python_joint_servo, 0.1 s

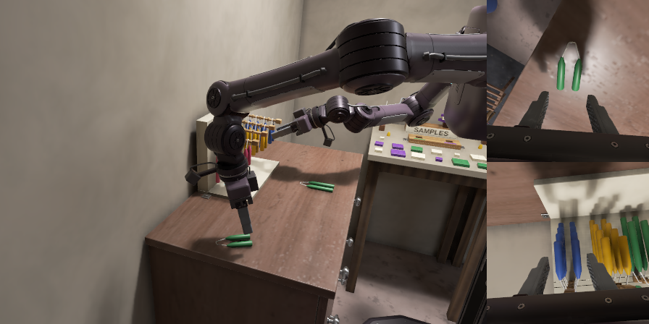R joints 20 33 -52 111 30 -58 32, 593 -115 135, 87 0 -49, 0 100 0, 53. L joints 94 38 -120 63 -73 26 -35, 537 322 62, -19 -12 -97, 52 -86 0, 53. Torso joints 790. Base. Camera 301 953 501, 33 -86 -40, -93 -37 3
right.servo_j([0.353, 0.582, -0.915, 1.930, 0.518, -1.008, 0.563])
right.gripper.move(0.053)
left.servo_j([1.636, 0.669, -2.097, 1.092, -1.282, 0.456, -0.608])
left.gripper.move(0.053)
torso.move(0.790)
base.move(0.000, 0.000, 0.000)

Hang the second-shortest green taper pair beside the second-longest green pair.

right.servo_j([0.358, 0.668, -1.062, 2.046, 0.725, -1.043, 0.426])
left.servo_j([1.636, 0.669, -2.097, 1.093, -1.282, 0.455, -0.608])
